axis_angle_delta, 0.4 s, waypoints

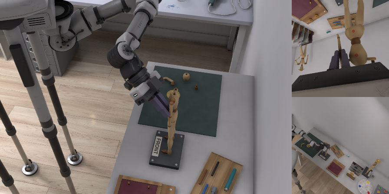R 541 -440 291, 51 -59 -63, 68 72 -12, 9. Base. Camera 342 -1086 1098, 14 66 -74, 98 -21 -1

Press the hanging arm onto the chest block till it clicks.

position: 0.2 -0.1 -0.5; rotation: -0.30 -0.93 0.20 0.1; gripper: 0.0
base: 0.0 0.0 0.0
